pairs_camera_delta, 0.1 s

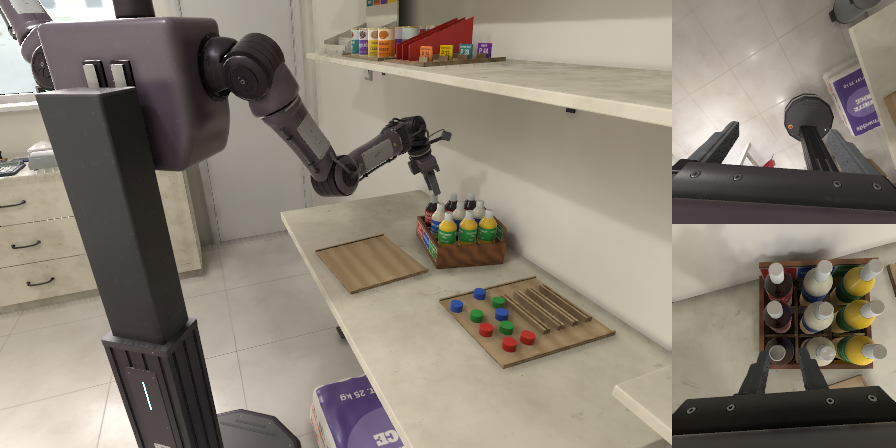R 304 -110 1300, 41 79 45, 16 42 -89, 36. L -563 -419 1276, 4 91 42, 96 8 -26, 110. Base. Camera 647, -4 -91 -42

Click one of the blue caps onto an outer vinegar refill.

R: position x=-8 y=+12 z=-36 rotation rx=+0.1 ry=+4.3 rz=+0.9 grip=+6 | L: position x=+0 y=+0 z=+0 rotation rx=+0.1 ry=+0.0 rz=+0.0 | base forward=+0 left=+0 turn_left=+0.0
